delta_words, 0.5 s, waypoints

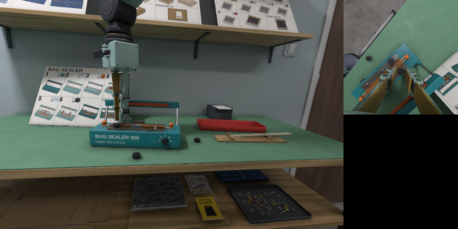R -178 142 569, -1 100 0, -64 0 77, 31. Base. Camera 237, 1 23 97, 100 -4 0

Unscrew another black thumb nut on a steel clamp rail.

R right 0 cw 46 B500500500
